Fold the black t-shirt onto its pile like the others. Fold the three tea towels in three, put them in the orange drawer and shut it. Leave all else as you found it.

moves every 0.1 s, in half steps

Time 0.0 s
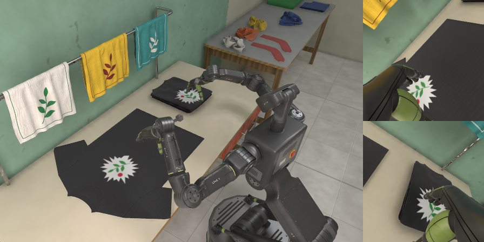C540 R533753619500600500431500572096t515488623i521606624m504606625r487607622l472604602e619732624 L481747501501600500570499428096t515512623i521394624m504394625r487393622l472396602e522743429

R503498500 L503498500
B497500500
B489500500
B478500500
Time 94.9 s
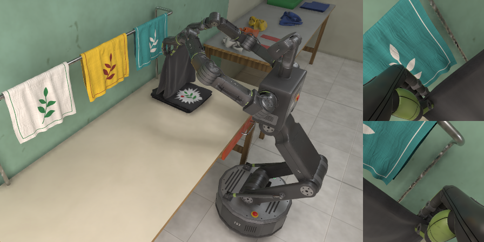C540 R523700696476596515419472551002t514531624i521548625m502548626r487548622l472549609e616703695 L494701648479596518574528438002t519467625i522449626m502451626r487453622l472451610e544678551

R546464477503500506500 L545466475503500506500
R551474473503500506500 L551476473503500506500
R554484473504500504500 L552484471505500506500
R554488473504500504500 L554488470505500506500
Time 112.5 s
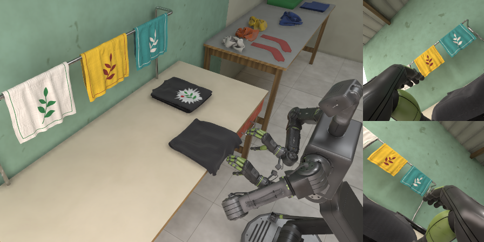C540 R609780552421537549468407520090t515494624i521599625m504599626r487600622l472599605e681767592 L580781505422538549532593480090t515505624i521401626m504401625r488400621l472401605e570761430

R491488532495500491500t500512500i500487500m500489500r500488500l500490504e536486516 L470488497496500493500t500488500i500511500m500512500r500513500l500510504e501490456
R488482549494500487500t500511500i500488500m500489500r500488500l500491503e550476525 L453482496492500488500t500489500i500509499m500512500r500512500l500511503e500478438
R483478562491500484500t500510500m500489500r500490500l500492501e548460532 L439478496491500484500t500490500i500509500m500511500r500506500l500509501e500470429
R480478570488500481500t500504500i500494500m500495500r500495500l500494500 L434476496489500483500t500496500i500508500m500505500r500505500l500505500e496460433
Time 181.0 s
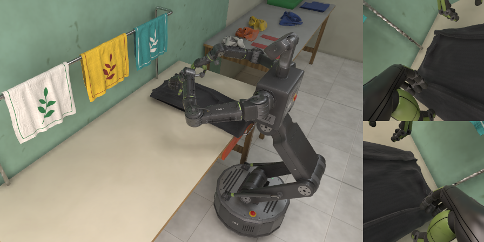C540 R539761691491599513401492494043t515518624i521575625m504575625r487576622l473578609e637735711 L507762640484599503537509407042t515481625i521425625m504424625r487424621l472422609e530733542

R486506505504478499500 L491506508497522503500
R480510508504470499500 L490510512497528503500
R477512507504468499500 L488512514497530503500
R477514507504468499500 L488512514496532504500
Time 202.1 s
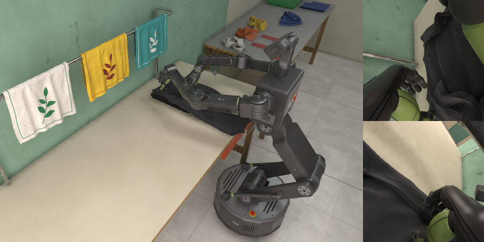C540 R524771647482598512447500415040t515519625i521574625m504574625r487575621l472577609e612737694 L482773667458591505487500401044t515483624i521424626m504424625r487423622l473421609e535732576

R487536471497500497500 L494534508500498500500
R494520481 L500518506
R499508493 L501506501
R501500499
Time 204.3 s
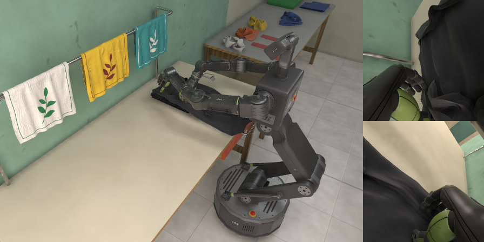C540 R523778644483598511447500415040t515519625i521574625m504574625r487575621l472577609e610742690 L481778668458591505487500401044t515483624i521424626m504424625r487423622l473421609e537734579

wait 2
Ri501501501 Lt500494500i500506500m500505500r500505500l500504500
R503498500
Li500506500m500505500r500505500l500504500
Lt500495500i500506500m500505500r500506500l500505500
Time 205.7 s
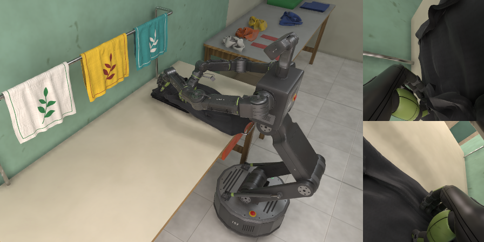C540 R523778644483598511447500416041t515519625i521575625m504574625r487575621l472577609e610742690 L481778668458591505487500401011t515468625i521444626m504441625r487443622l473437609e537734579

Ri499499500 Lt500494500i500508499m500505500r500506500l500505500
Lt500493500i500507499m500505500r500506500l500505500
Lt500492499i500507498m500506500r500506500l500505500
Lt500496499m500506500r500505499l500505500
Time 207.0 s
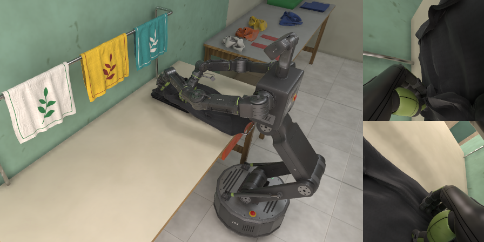C540 R523778644483598511447500416040t515519625i521574625m504574625r487575621l472577609e610742690 L481778668459591505487500401000t514459624i522446627m503450624r487453621l472451609e537734579

Ri500501499 Li497526488
hold
hold
hold
Ri500500501
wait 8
R501502499 L501492501
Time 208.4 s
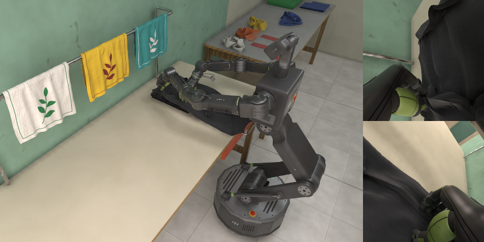C540 R523778644483598511447500416041t515519625i521574626m504574625r487575621l472577609e610742690 L481778668459591505487500401000t514459624i522446627m503450624r487453621l472451609e537734579

R501504499 L497486503
R503502500i499500499
hold
hold
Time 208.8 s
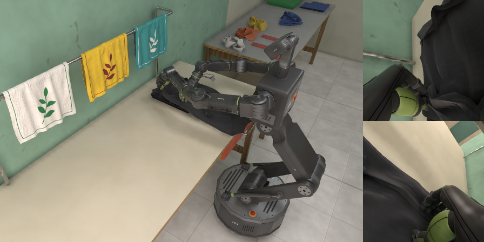C540 R523778644482598511447500415040t515519625i520574625m504574625r487575621l472577609e610742690 L481776669459591505487500401000t514459624i522446627m503450624r487453621l472451609e537733580

L501496499
hold
Ri501500501 L501494501501500501500
L496494504504500502500
L491492505506500503500
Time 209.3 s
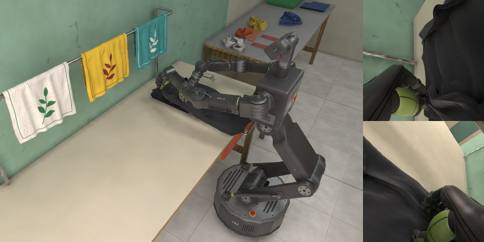C540 R523778644482598511447500415040t515519625i521574625m504574625r487575621l472577609e610742690 L480776669458590507487502401000t514459624i522446627m503450624r487453621l472451609e537733581

L488490508507500505500
L488488511507500505500
L488488511507500505500
L488488511508498503500
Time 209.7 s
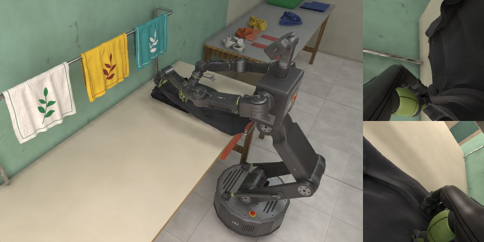C540 R523778644482598511447499416040t515519625i521574626m504574625r487575621l472577609e610742690 L476774672455589512487506401000t514459624i522446627m503450624r487453621l472451609e538732583

L487490509508498503500
L488490508507500505500
L493492504
L499496501501500501500
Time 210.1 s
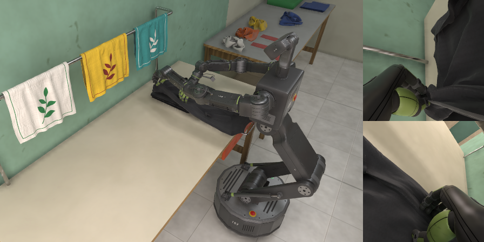C540 R523778644482598511446499416040t515519625i521574626m504574625r487575621l472577609e610742690 L474772674454587515487510401000t514459624i522446627m503450624r487453621l472451609e540731587

L503496500501500501500
hold
hold
hold
hold
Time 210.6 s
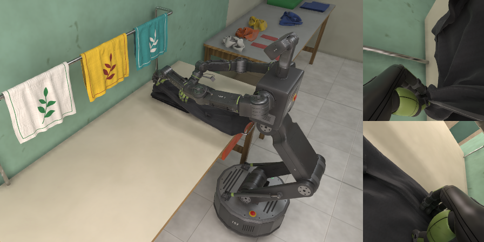C540 R523778644482598511446499416040t515519625i521574626m504574625r487575621l472577609e610742690 L474772674453587515487510401000t514459624i522446627m503450624r487453621l472451609e540731587

R509484498500500497500
R516466494497498494500
R533458480496496493500
R554458467495494491500
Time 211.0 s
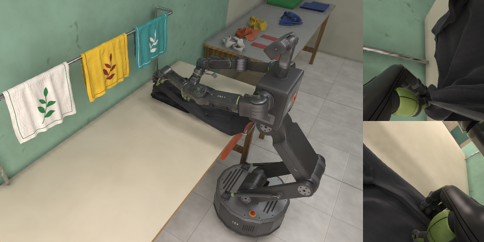C540 R528772641487599508448500414040t515519625i521574626m504574625r487575621l472577609e610740691 L473772674453587515487510401000t514459624i522446627m503450624r487453621l472451609e540731587

R567466461495490491500
R570474458496488493500
R570484458496486493500e512496513
R571488457496484493500
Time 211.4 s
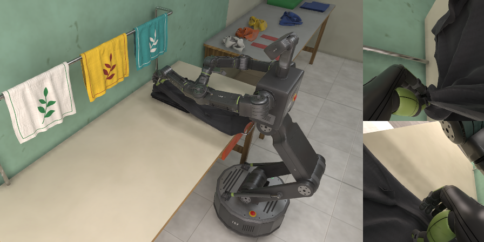C540 R543767632491600504457500410040t515519625i521574626m504574625r487575621l472577609e613739695 L473772674453587515487510401000t514459624i522446627m503450624r487453621l472451609e540731587

R573492455497484494500
R571496454499484493500
R570502455498486491500
R571506454496486493500
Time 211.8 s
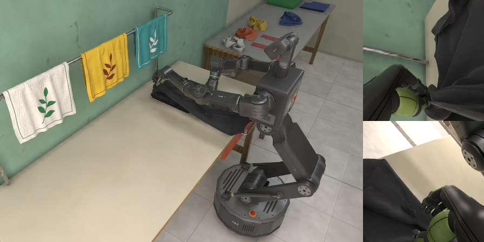C540 R559767622496600502467500405040t515519625i521574626m504574625r487575621l472577609e615741696 L473772674453587515487510401000t514459624i522446627m503450624r487453621l472451609e540731587

R571512454497484494500
R566516456497484494500
R553516463497486494500
R538512473499490496500
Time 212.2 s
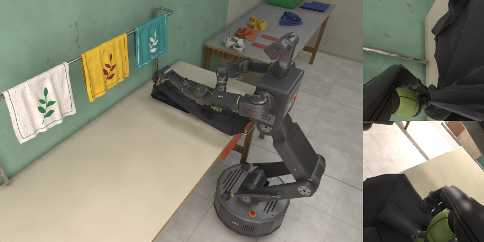C540 R572771613500600500478500402040t515519625i521574626m504574625r487575621l472577609e616745695 L474772674453587515487510401000t514459624i522446627m503450624r487453621l472451609e540731587

R520506487
hold
R501498499
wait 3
R501498499
hold
hold
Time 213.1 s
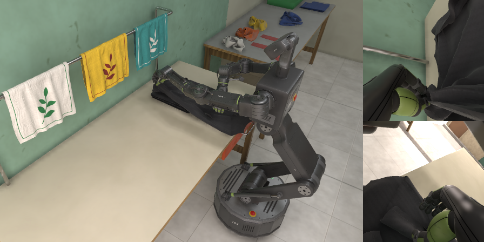C540 R573772612500600500479500402040t515519625i521574626m504574625r487575621l472577609e616746695 L474772674453587515487510401000t514459624i522446627m503450624r487453621l472451609e540731587

R502508496t500499500i500501500m500501500r500501500l500501500
R505518493
R509528492
R509534492
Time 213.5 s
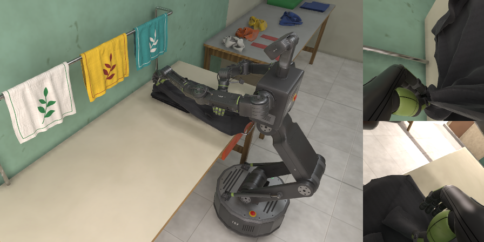C540 R574777611500600500479500402042t515518625i521575626m504575625r487576621l472578609e617748694 L474772674453587515487510401000t514459624i522446627m503450624r487453621l472451609e540731587

R506530492
R505522493
R504510496
hold
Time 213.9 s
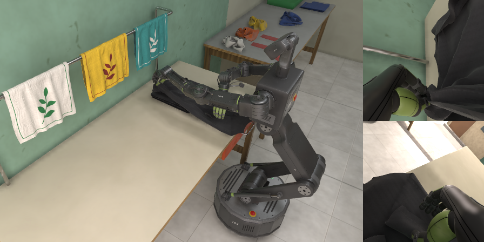C540 R575781610500600500479500402042t515518625i521575626m504575625r487576621l472578609e618751694 L474772674453587515488510401000t514459624i522446627m503450624r487453621l472451609e540731587

hold
R501500499t500504499i500498499m500499500r500496500l500497500
R501504499500502500500t501513498i500493499m500497500
R500506497500504500500t500506499i500497500m500499500r500497500
R499506496500504500500t501513497i500493499m500496499
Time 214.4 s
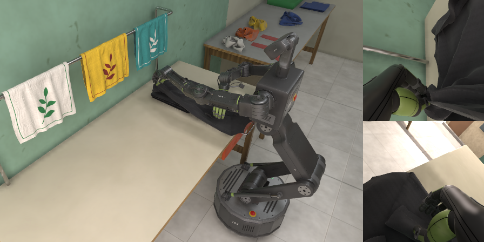C540 R575782609500600500477500403030t516527623i521571625m504573625r487572621l472575609e618751694 L474772674453587515487510401000t514459624i522446627m503450624r487453621l472451609e540731587

R499508496500506500500t499495501i500501500m500499500
R499508496
R500508497500502500500
R500510497500502500500
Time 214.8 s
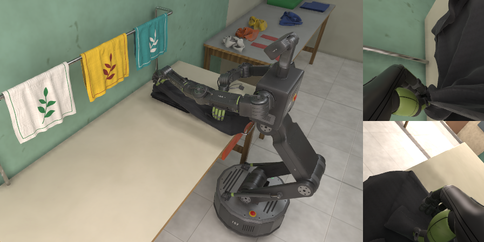C540 R574784609501600500474500403034t515523624i521571625m504572625r487572621l472575609e618753693 L474772674453587515487510401000t514459624i522446627m503450624r487453621l472451609e540731587

R501510499
R503508500
R501506501
R500504500
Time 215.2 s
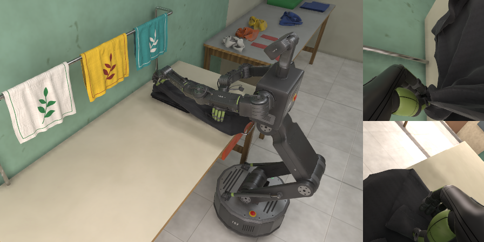C540 R574786609501600500474500403035t514522624i521571625m504572625r487572621l472575609e619754693 L474772674453587515487510401000t514459624i522446627m503450624r487453621l472451609e540731587

R501502499
hold
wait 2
Rt501505500i500497500m500495500r500495500l500494500
hold
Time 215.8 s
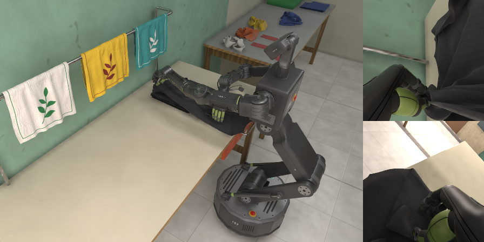C540 R574787609501600500474500403031t515524624i521570625m504570625r487570621l472572609e619754693 L474772674453587515487510401000t514459624i522446627m503450624r487453621l472451609e540731587

Ri500497500m500495500r500495500l500494500
Rt500504500i500497500m500495500r500495500l500495500
Rt500504500i500497500m500495500r500495500l500495500
Rt500504500i500497500m500495500r500495500l501495500
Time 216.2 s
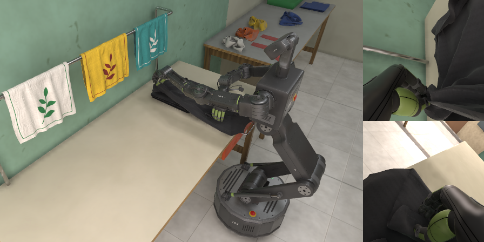C540 R574787609501600500474500403021t515529624i521566625m504563625r487564621l472565609e619754693 L474772674453587515487510401000t514459624i522446627m503450624r487453621l472451609e540731587

Rt500504500i500497500m500495500r500495500l501495500
Rt500504500i500497500m500495500r500495500l500495500
Rt500504500i500497500m500495500r500495500l500496500
Rt500504500i500497500m500495500r500495500l500496500
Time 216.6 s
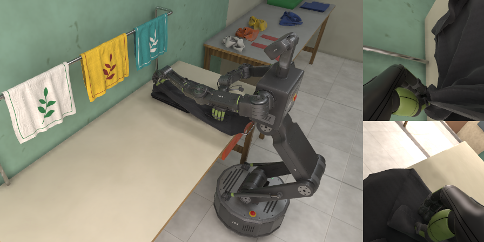C540 R574787609501600500474500403011t515534624i521563625m504558625r487558622l472559609e619754693 L474772674453587515487510401000t514459624i522446627m503450624r487453621l472451609e540731587

Rt500504500i500497500m500495500r500495500l500495500
Rt499504500i500497500m500495500r500495500
Rt499505500i500502501m500495500r500495500l500495500
Rt500505500m500495500r500495500l500495500
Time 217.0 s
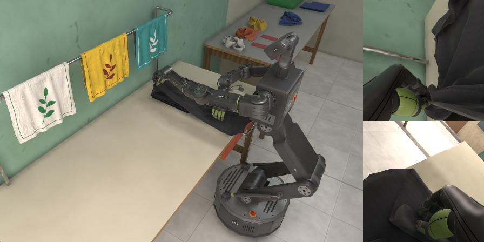C540 R574787609501600500474500403003t515539625i521561625m504552626r487551622l472554609e619754693 L474772674453587515487510401000t514459624i522446627m503450624r487453621l472451609e540731587

Rt500505500i500503500m500495500r500495500l500495500
Rt500506500m500496500l500496500
Rt500506500
hold
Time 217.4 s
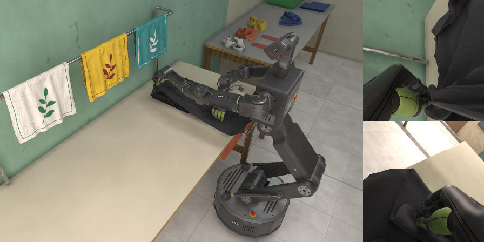C540 R574787609501600500474500403000t515543625i521563625m504548626r487547622l472549609e619754693 L474772674453587515487510401000t514459624i522446627m503450624r487453621l472451609e540731587

Rt501513494i499493498m500495497r500502500l501502500
Rt503528487i499484495m501491495r501500500l501500500
Rt504537479i499479492m501488493
Rt504531482m501491495r500499500l500499500
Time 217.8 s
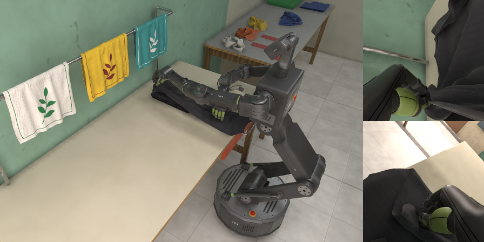C540 R574787609501600500474500403000t516555621i521561625m505542622r488548622l473549609e619754693 L474772674453587515487510401000t514459624i522446627m503450624r487453621l472451609e540731587

hold
hold
hold
hold
Rt504526484
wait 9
R501494501
R504490504501502501500
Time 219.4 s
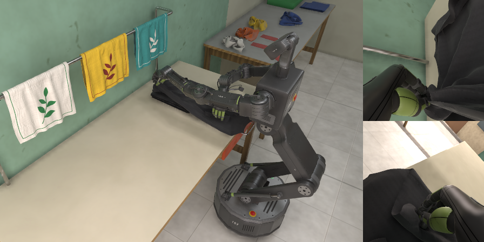C540 R574786609501600500474500403000t516555621i522561625m505541622r487547622l473549609e619754693 L474772674453587515487510401000t514459624i522446627m503450624r487453621l472451609e540731587

R505484506
R507480507500502500500
R507480510
R507480510500502500500e504484513
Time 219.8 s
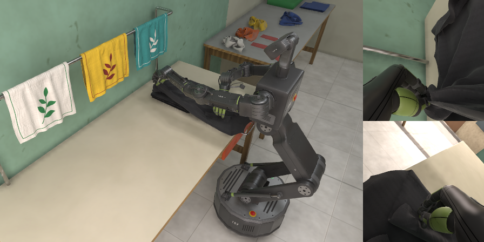C540 R575782611500600500472500404000t516555621i522561625m505541622r487547622l473549609e620752695 L474772674453587515487510401000t514459624i522446627m503450624r487453621l472451609e540731587

R505478509500502500500
R507478507500502500500t504525483m500500498r500503500l500502500
R507482507500502500500t504524483l500504500
R504488504500502500500t504523483r500503500
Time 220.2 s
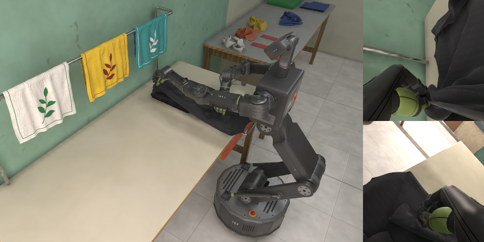C540 R576778613500600500471500404000t516556620i522561625m505542621r487550622l473552609e621749697 L474772674453587515487510401000t514459624i522446627m503450624r487453621l472451609e540731587

R501494501t503516489i498483494m500501500
Rt501508495i499489497m499503502
R501498499t500500499i500494499m499506503
Rt499492502i501498500m499508504
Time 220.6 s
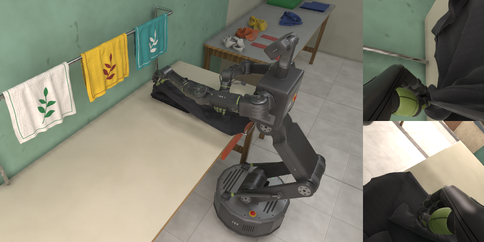C540 R576778613500600500471500404000t516554620i522562626m504543621r487551622l473553609e621749697 L474772674453587515487510401000t514459624i522446627m503450624r487453621l472451609e540731587

Rt499491502i500499500m499508504
R501500499t498485503i500504501m499511504r500507501l499506501
R500504497500498500500t498473503i500513501m499521504r499518501l498514502
R500508497t498470502i500517500m500529502r500521500l500521501
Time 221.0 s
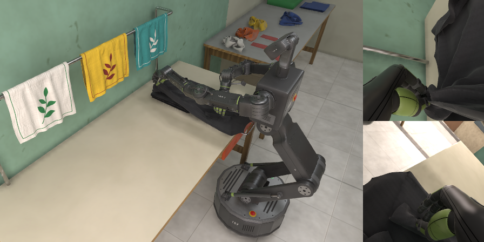C540 R576779613500600500471500404016t515533624i522569627m503560626r487562623l471562611e621749697 L474772674453587515487510401000t514459624i522446627m503450624r487453621l472451609e540731587

R500508494500496500500t499475501i499514500m501519500r500521499l500519500
R499510496t500486500i499507499m501514499l501511499
R500510497500498500500l501508498
R501510499500498500500
